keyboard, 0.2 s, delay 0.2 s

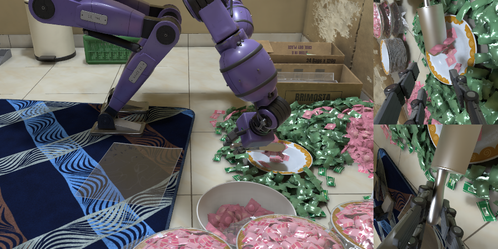R 155 622 1030, -27 76 59, 18 64 -75, 19. L 280 577 1228, 29 62 -73, -53 74 42, 50. Camera 745, 0 47 88, 100 0 0

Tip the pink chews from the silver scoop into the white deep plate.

R> x19
